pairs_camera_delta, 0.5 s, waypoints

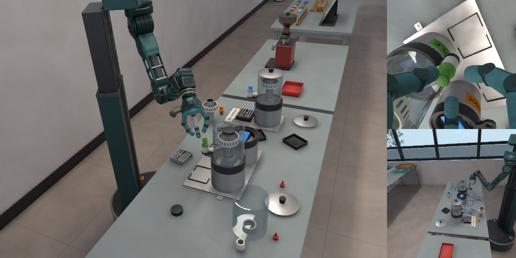R 18 15 1409, 22 90 37, -6 -37 93, 37, tips 0 -25 152, 22 13 152, -25 15 152. Base. Camera 1008, -5 -84 -54

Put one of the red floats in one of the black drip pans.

position x=-4 y=-4 z=+2 rotation rx=+0.2 ry=-0.1 rz=+0.1 grip=-3 thumb thumb_x=+0 thumb_y=+0 thumb_z=+0 index index_x=+0 index_y=+0 index_z=+1 middle middle_x=+3 middle_y=-2 middle_z=+1 | base forward=+0 left=+0 turn_left=+0.0
